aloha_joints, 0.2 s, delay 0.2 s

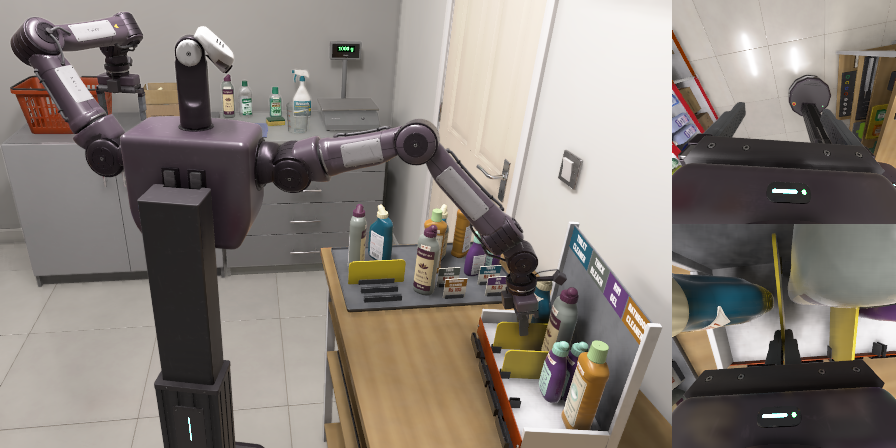R joints 11 112 -111 67 13 31 -3, -4 -816 128, 2 -21 -98, -100 -8 0, 3. L joints -6 145 18 100 -84 55 115, 414 357 478, 0 0 -100, 0 -100 0, 110. Torso joints 923. Base. Camera -1140 -447 959, 89 8 -45, 11 -99 3
[-0.101, 2.530, 0.313, 1.742, -1.466, 0.957, 2.010, 1.00, 0.194, 1.952, -1.938, 1.176, 0.224, 0.548, -0.058, 0.02, 0.923, 0.000, 0.000, 0.000]

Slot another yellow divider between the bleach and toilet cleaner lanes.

[-0.101, 2.530, 0.313, 1.742, -1.466, 0.957, 2.010, 1.00, 0.206, 1.924, -1.953, 1.158, 0.228, 0.534, -0.052, 0.00, 0.923, 0.000, 0.000, 0.000]
